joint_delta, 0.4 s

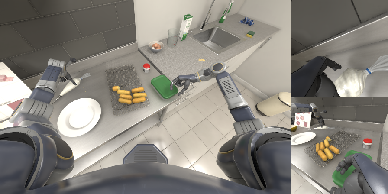R joints 58 54 -69 75 101 -86 -22, 462 -188 137, -46 45 -77, 71 71 0, 40, tips 15 19 125, 23 74 125, 6 74 125, -10 41 66, -21 39 60. L joints 48 67 -68 35 30 -59 55, 610 585 54, 0 0 -100, -48 -88 0, 88, tips 15 6 124, 23 -95 127, 7 -99 125, -10 -40 66, -21 -39 60. Torso joints 694. Base. Head 0 58. Camera 103 1 640, 53 0 -85, 0 -100 0

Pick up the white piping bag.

R500500500501500500500501t500500500i500500500m500500500r500500500l501500499 L475478503442488555504501t500500500i501495498m500500500r499500499l500500500 B500500500
